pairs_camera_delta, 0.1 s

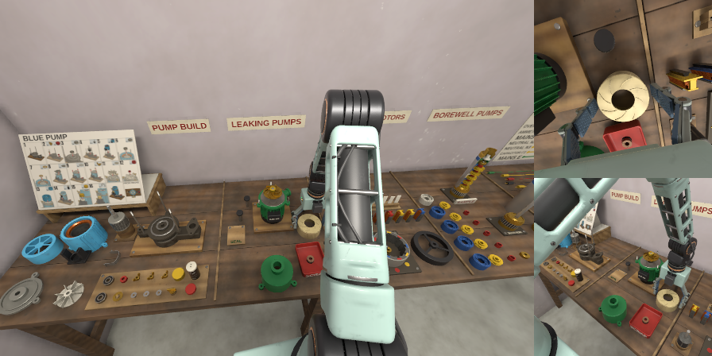R 176 189 903, 0 75 66, 100 -6 7, 111. Base. Camera 779, 0 -75 -66

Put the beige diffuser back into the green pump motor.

position x=+0 y=+2 z=+1 rotation rx=+0.1 ry=+0.0 rz=+0.0 | base forward=+0 left=+0 turn_left=+0.0
